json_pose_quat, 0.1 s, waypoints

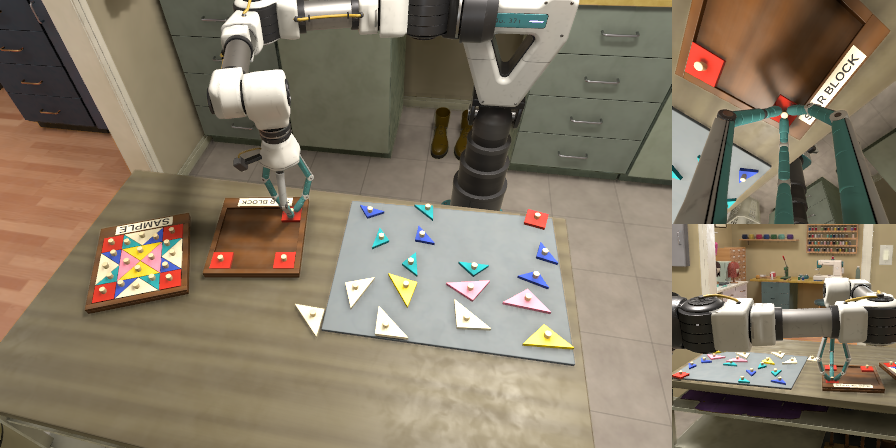R 479 -437 31, 0 0 -100, -98 -22 0, 10, tips 0 -11 199, 10 6 199, -10 6 199. Base. Camera 1143 -126 758, -65 -21 -73, -23 97 -7
{"arm": {"position": [0.479, -0.437, 0.031], "rotation": [0.000, -0.781, 0.625, 0.001], "gripper": 0.010, "thumb": [0.000, -0.011, 0.199], "index": [0.010, 0.006, 0.199], "middle": [-0.010, 0.006, 0.199]}, "base": [0.000, 0.000, 0.000]}

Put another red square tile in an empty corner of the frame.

{"arm": {"position": [0.479, -0.438, 0.036], "gripper": 0.027, "thumb": [0.000, -0.022, 0.199], "index": [0.019, 0.011, 0.199], "middle": [-0.019, 0.011, 0.199]}}
